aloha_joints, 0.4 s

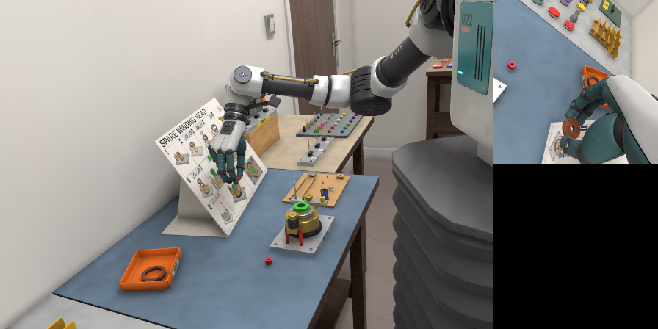R joints 15 51 89 84 -86 -60, 437 -419 150, 1 1 -100, 46 89 1, 20, tips 15 29 124, 23 64 125, 6 65 125, -10 43 56, -22 42 51. Torso joints 440. Base. Camera 337 559 567, 7 -93 -37, -99 -2 -13
[0.269, 0.887, 1.558, 1.458, -1.503, -1.043, 0.21, 0.015, 0.029, 0.124, 0.023, 0.064, 0.125, 0.006, 0.065, 0.125, -0.010, 0.043, 0.056, -0.022, 0.042, 0.051, 0.440, 0.000, 0.000, 0.000]

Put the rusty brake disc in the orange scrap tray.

[0.244, 0.672, 1.682, 1.091, -1.374, -0.650, 0.06, 0.016, 0.037, 0.122, 0.023, 0.060, 0.124, 0.006, 0.061, 0.124, -0.010, 0.043, 0.056, -0.021, 0.042, 0.051, 0.440, 0.000, 0.000, 0.000]
